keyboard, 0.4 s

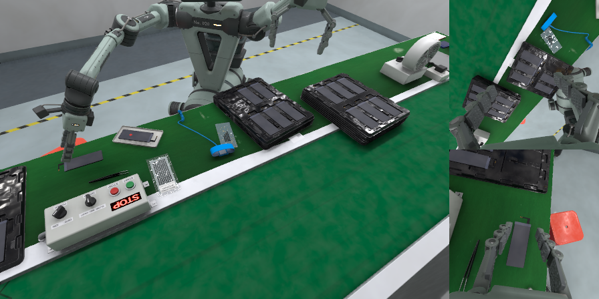R -485 564 478, -48 84 -23, -43 0 90, 54. L 202 299 629, 0 100 0, -96 0 28, 116. Camera 631, 2 76 66, 100 -2 0

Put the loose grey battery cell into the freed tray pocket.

R> d1 f23 s2
